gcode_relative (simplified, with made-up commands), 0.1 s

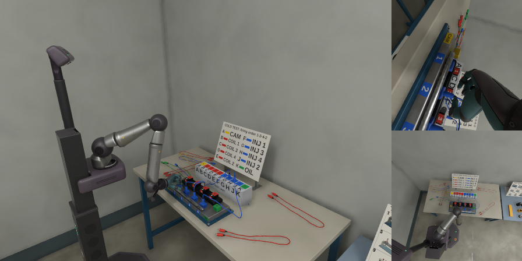R 438 -223 98, 79 -45 -41, 51 86 4, 15, tips 17 26 106, 17 68 108, 7 44 74, -10 41 65, -21 39 59. Base. Camera -264 -1324 903, 56 76 -32, 79 -61 -4

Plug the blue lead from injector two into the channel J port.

G91 G1 X-0.8 Y2.1 Z18.5 A1.3 B2.1 C0.6 S12.8
M100 (thumb) 0.0 -0.7 1.0
M100 (index) 0.0 2.0 1.0
M100 (ring) 0.0 0.5 0.9
